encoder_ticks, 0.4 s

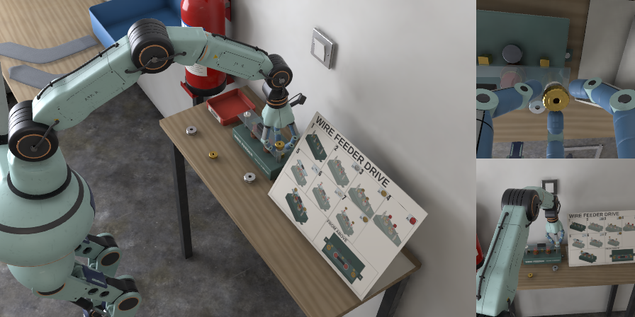R joints 13 44 68 -5 56 101, 606 -171 124, 4 -12 -99, -36 -93 10, 32, tips 0 -24 147, 21 12 147, -21 12 146. Torso joints 269. Base. Camera -75 -1178 1361, 32 60 -73, 88 -47 1
2197,2553,2816,1989,2687,3195,32,0,-24,147,21,12,147,-21,12,146,269,0,0,2048

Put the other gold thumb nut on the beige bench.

2197,2552,2818,1990,2686,3151,8,0,-16,147,13,7,147,-14,8,147,269,0,0,2048
